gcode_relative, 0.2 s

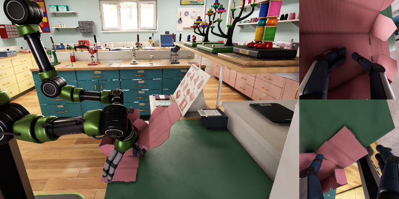R 553 -202 56, -20 11 -97, -60 -80 3, 126, tips 0 -74 145, 12 72 146, -12 73 146. L 546 20 28, 34 -51 -79, -26 -86 45, 12, tips 0 15 146, 12 -14 147, -12 -14 146. Base. Camera 642 -750 514, 2 94 -35, 100 -3 -1

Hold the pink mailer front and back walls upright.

T1 G91 G1 X0.6 Y4.5 Z-10.4 A4.3 B-2.6 C-10.4 S126.1
T1 M100 (thumb) 0.0 -16.8 -12.0
T1 M100 (index) 0.0 17.2 -11.0
T1 M100 (middle) 0.0 16.6 -11.0
T2 G91 G1 X-0.4 Y-0.3 Z0.3 A0.0 B0.0 C0.0 S25.5
